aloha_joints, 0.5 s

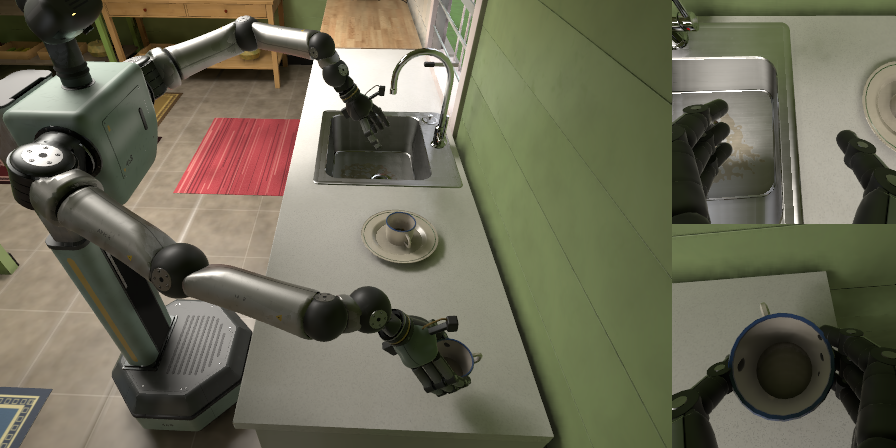R joints 69 29 -17 29 -43 -38 126, 878 -459 98, 71 1 -70, 1 -100 0, 71, tips 0 -47 145, 23 39 147, 0 42 147, -23 40 147. L joints 105 42 -100 81 -61 -9 -149, 763 268 172, 59 -7 -81, -12 -99 0, 101, tips 0 60 145, 23 -59 147, 0 -59 147, -23 -58 147. Torso joints 745. Camera 675 -858 815, -3 74 -67, 100 4 0
[1.824, 0.740, -1.742, 1.411, -1.058, -0.152, -2.595, 0.80, 0.000, 0.060, 0.145, 0.023, -0.059, 0.147, 0.000, -0.059, 0.147, -0.023, -0.058, 0.147, 1.211, 0.498, -0.302, 0.512, -0.759, -0.662, 2.197, 0.57, 0.000, -0.047, 0.145, 0.023, 0.039, 0.147, 0.000, 0.042, 0.147, -0.023, 0.040, 0.147, 0.745]

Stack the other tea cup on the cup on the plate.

[1.824, 0.739, -1.742, 1.411, -1.058, -0.152, -2.596, 0.80, 0.000, 0.061, 0.145, 0.023, -0.058, 0.146, 0.000, -0.059, 0.146, -0.023, -0.059, 0.146, 1.107, 0.413, -0.293, 0.900, -0.807, -0.961, 2.495, 0.45, 0.000, -0.026, 0.143, 0.023, 0.027, 0.145, 0.000, 0.026, 0.145, -0.023, 0.027, 0.145, 0.745]
